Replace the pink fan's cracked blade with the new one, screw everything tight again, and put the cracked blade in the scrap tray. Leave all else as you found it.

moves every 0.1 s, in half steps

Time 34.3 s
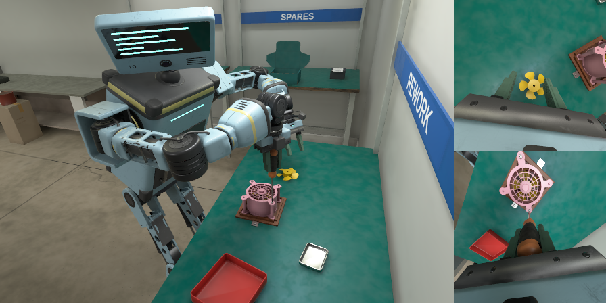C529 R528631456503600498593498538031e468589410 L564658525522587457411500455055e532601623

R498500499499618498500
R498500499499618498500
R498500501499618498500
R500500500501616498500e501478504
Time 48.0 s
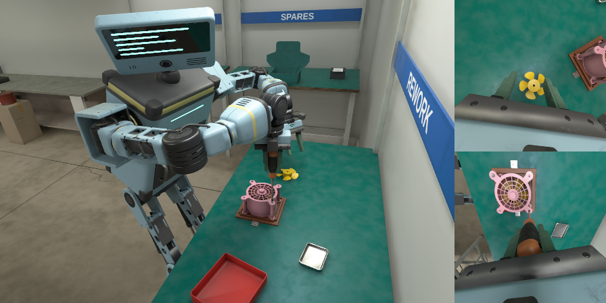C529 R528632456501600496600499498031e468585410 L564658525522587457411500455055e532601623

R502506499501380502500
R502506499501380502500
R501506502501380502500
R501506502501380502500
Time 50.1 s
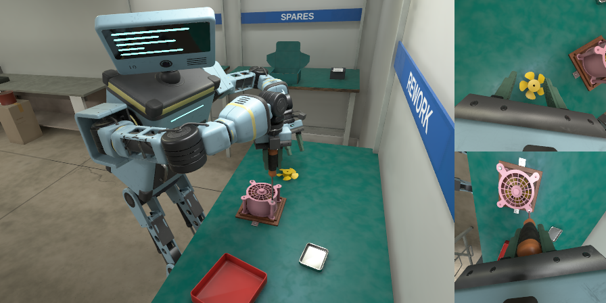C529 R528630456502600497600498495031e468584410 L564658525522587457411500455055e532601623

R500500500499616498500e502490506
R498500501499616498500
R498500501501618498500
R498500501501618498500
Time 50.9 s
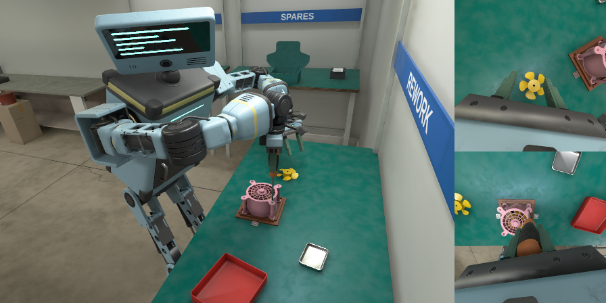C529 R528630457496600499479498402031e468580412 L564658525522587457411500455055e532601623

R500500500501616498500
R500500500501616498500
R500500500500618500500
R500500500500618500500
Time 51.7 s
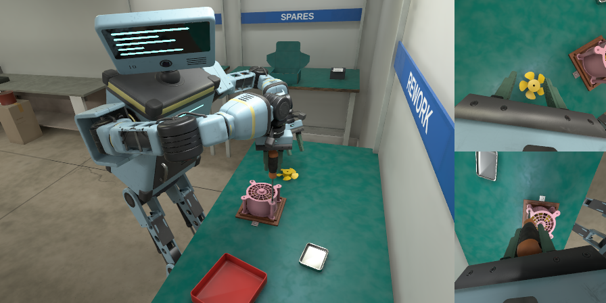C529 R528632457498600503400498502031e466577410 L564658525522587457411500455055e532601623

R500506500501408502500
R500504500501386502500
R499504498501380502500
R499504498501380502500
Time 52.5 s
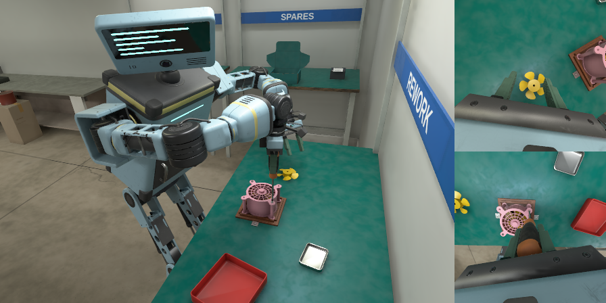C529 R528632457497600498503498400031e468581412 L564658525522587457411500455055e532601623

R499504498501380502500
R499504498501380502500
R501504498501380502500
R502504499499380502500
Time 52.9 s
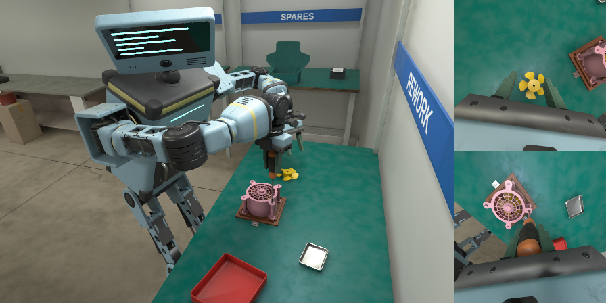C529 R528632456499600497578498438031e468583411 L564658525522587457411500455055e532601623

R502504499499380502500
R502504499501380502500
R502504499501380502500
R502504499501380502500
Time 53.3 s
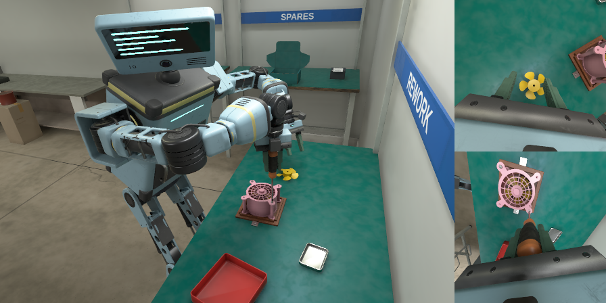C529 R528632456502600497598499520031e468585410 L564658525522587457411500455055e532601623

R502504501501380502500
R502504501501380502500
R501504502500380500500
R501504502500380500500
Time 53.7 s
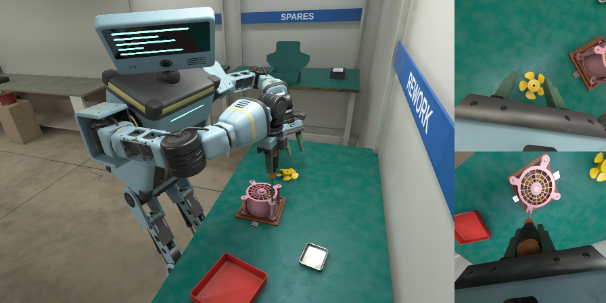C529 R528632457503600500548499588031e467586409 L564658525522587457411500455055e532601623

R501504502501388502500
R502504501501428502500
hold
hold
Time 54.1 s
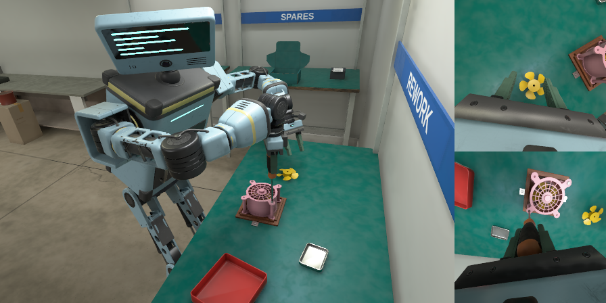C529 R528632457503600501498499600031e467587409 L564658525522587457411500455055e532601623

hold
R500496500
R500486500501506498500e498486499
R500486500501546498500e501482502
R500492500499592498500
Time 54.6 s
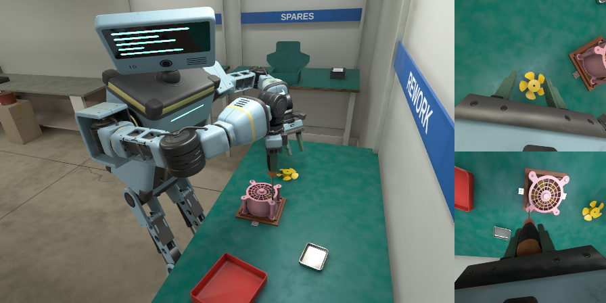C529 R528630457504600501511498599031e467585409 L564658525522587457411500455055e532601623

R500500500500614500500
R499498498499616498500
R499500498499616498500
R499500498499618498500
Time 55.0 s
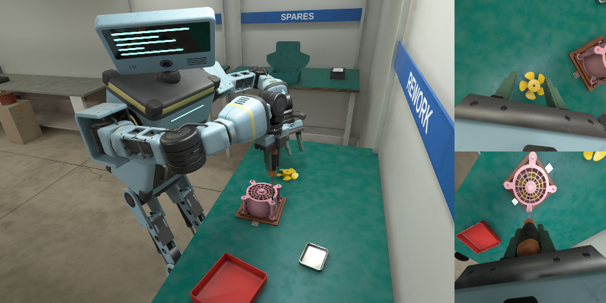C529 R528630456503600498582499557031e467584410 L564658525522587457411500455055e532601623

R498500501501618498500
R498500501501618498500
R499500498499618498500e502486506
R499500498499618498500
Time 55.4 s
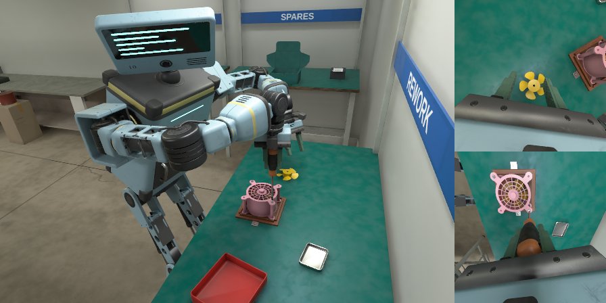C529 R528630456500600496597499474031e468582411 L564658525522587457411500455055e532601623

R498498501499618498500
R499498502501618498500
R500500500499618498500
R500500500499618498500
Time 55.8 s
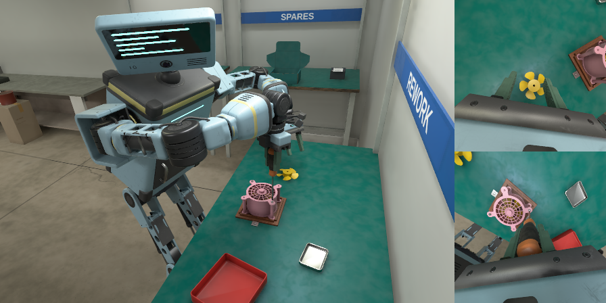C529 R528630456497600497542499409031e468580412 L564658525522587457411500455055e532601623

R499500502499618498500
R499500502499618498500
R500500500499616498500e496486499
R500500500501616498500
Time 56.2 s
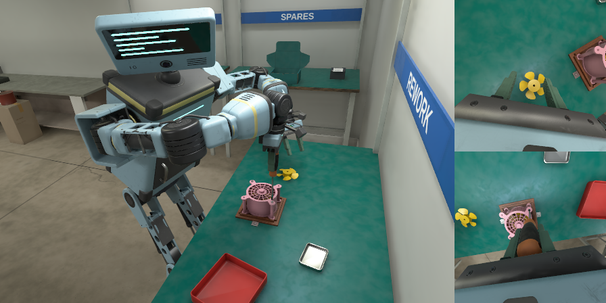C529 R527630457496600500459498409031e468578412 L564658525522587457411500455055e532601623

R500500500501618498500
R500500500499618498500
R502498499499618498500
R502500501499610498500
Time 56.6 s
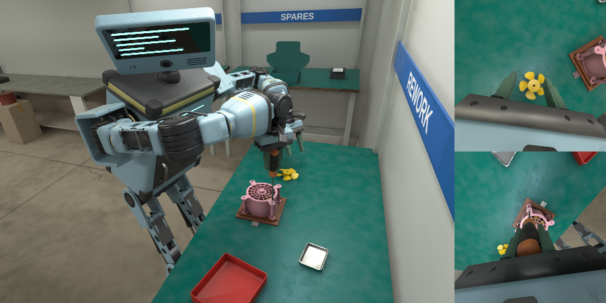C529 R528630457498600503404499473031e466576411 L564658525522587457411500455055e532601623

R500510500500570500500
R500516500500518500500
R500512500500456500500
R500504500501408502500
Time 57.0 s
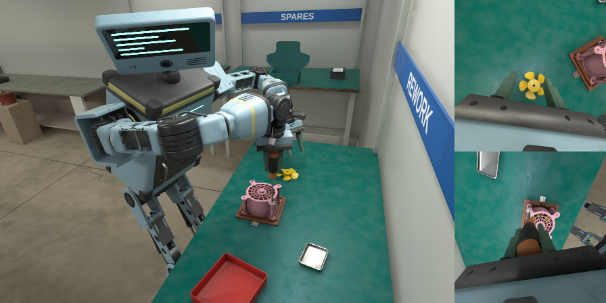C529 R528632457498600503401498490031e466577411 L564658525522587457411500455055e532601623

R500504500501386502500
R500504500501382502500
R499504498501380502500e503504503
R499504498501380502500
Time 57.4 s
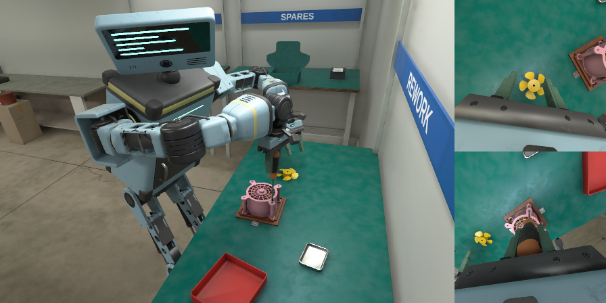C529 R528632457496600501441498419031e468579412 L564658525522587457411500455055e532601623

R499504498501380502500
R500504500499380502500
R500504500499380502500
R499504498501380502500
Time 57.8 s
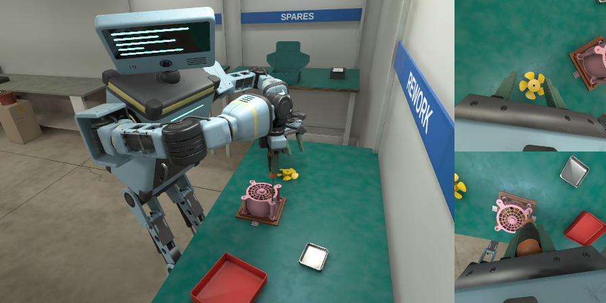C529 R528632457497600497525498403031e468580412 L564658525522587457411500455055e532601623

R499504498501382502500
R502504499501380502500
R502504499499380502500
R502504499501380502500
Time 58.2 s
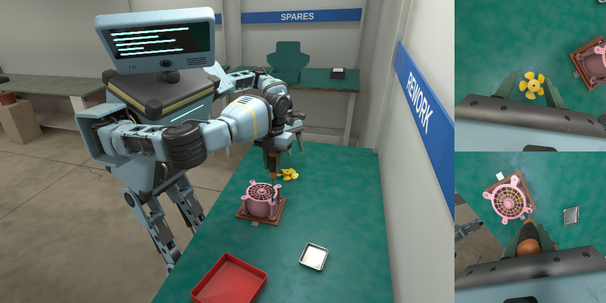C529 R528632457500600496590498456031e468582411 L564658525522587457411500455055e532601623

R502504499501380502500
R502504499501382502500
R502504499501382502500
R502506501501380502500
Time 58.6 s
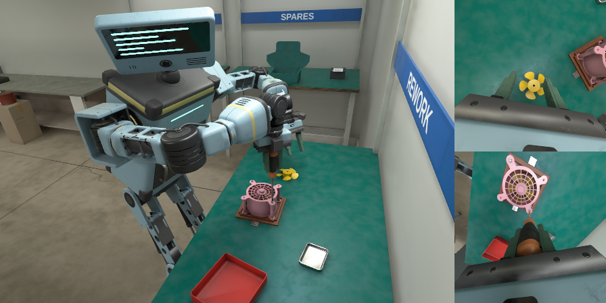C529 R528632456503600498592499540031e467584410 L564658525522587457411500455055e532601623

R501506502501380502500
R501506502501380502500
R501506502501380502500
R501506502501388502500
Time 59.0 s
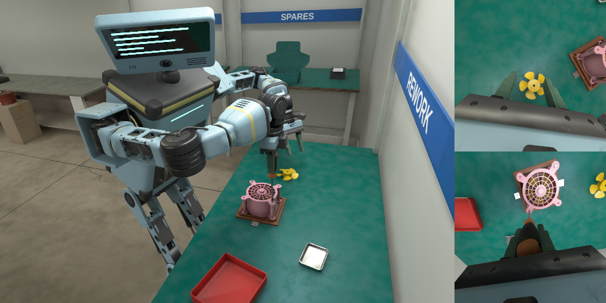C529 R528632457503600500528499596031e467586409 L564658525522587457411500455055e532601623

R501506502500428500500
hold
hold
hold
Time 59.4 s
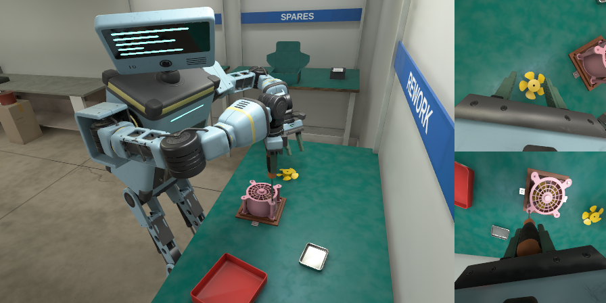C529 R528632457503600501498499600031e467587409 L564658525522587457411500455055e532601623

R500488500
R500472500502506499500
R502472499502540499500e499478502
R502488499501576502500e502480508
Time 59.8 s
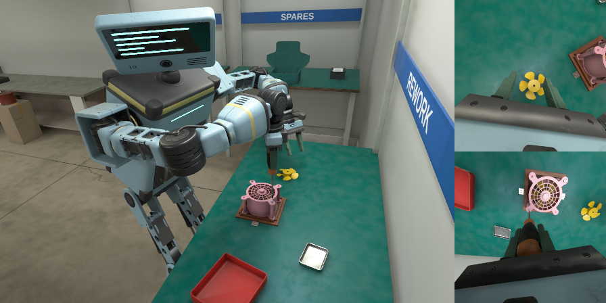C529 R528628457504600502510498600031e467584409 L564658525522587457411500455055e532601623

R503498497501596502500
R503500497500600500500
R501502498500600500500
R499498498500598500500
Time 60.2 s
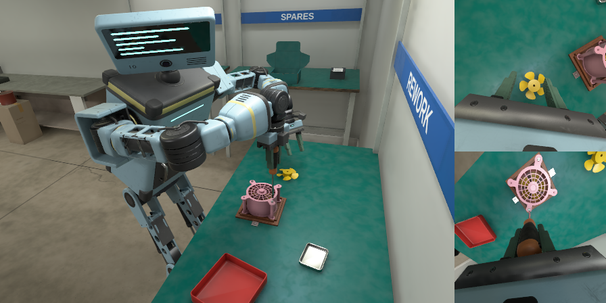C529 R529628456502600500573499568031e467582410 L564658525522587457411500455055e532601623

R498498499500598500500
R498498499498600499500
R498500501498600499500
R498500501498600499500e499484504
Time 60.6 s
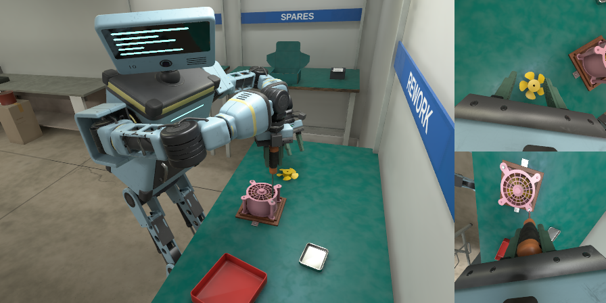C529 R528627456500600497600500502031e468580411 L564658525522587457411500455055e532601623

R498500501499600496500
R495498506499600496500
R484496524499600498500
R476496545501600498500
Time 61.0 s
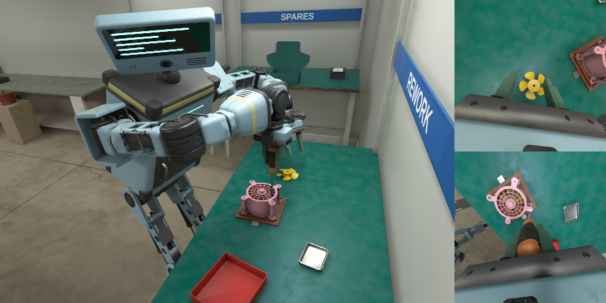C529 R527627458499600497575499434031e468578412 L564658525522587457411500455055e532601623

R473494554501598496500
R473494556501600498500
R473496554501600498500e506476519
R473500556501600498500e503476518
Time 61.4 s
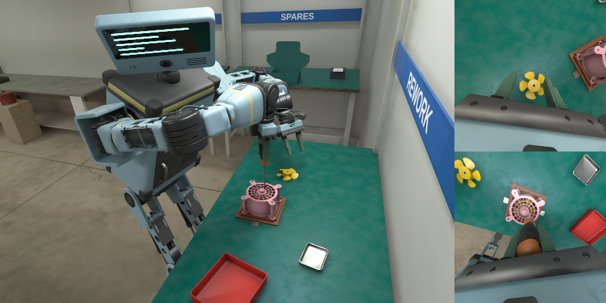C529 R521626470498600498512499401031e469574415 L564658525522587457411500455055e532601623

R473500556502600499500e506480521
R475502556504600499500e507478523
R478504557502600499500
R479506555500602500500
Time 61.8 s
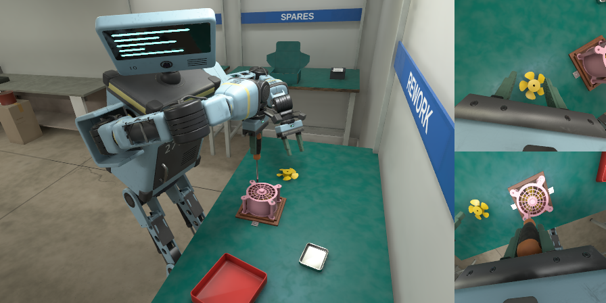C529 R515627482498600501442500419031e470569420 L564658525522588457411500455055e532602623

R482510550501600502500
R486518538502594501500
R492512521502560499500
R498504507500522500500
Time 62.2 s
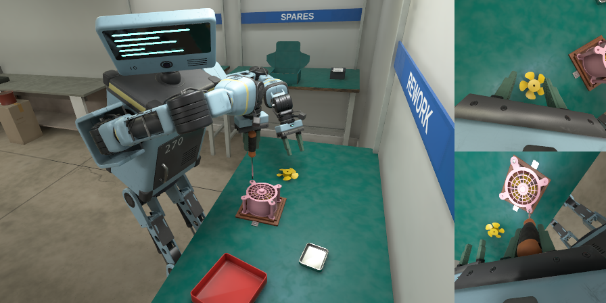C529 R512629490498600503405499468031e472566425 L564658525522587457411500455055e532601623

R500500500
hold
R500500500
R500508500
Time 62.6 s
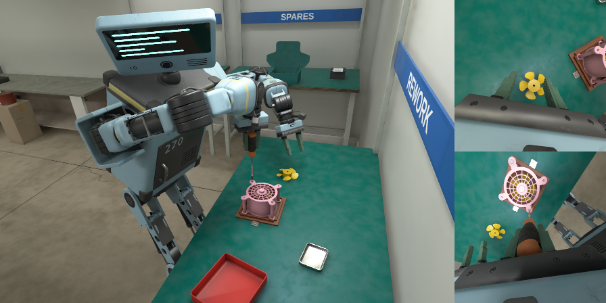C529 R512629491497600503405498469031e472566426 L564658525522587457411500455055e532601623

R498516499
R498522499
R500520500500492500500
R500516500500452500500
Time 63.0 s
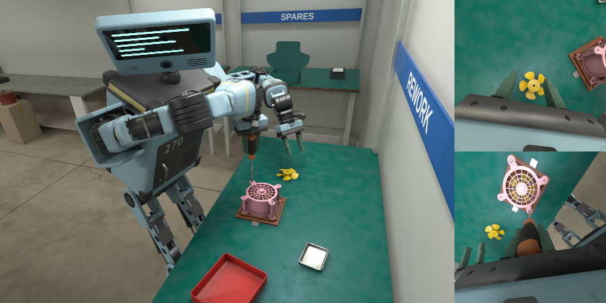C529 R512632490498600503406499467031e472567425 L564658525522587457411500455055e532601623

R500516500501408502500
R499516498499386504500
R499516498499382502500
R499514498501382502500
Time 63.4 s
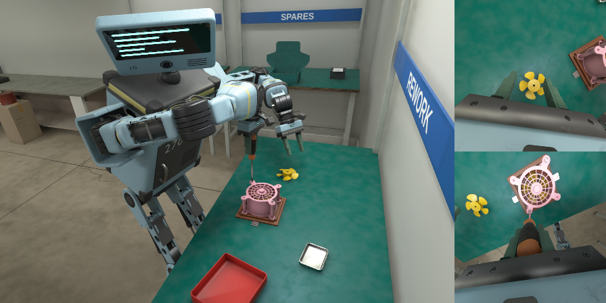C529 R512632490496600500453498412030e474572425 L564658525522587457411500455055e532601623

R499514498501380502500
R499514498499380502500
R499514498499380502500
R501514498499382504500e504518501
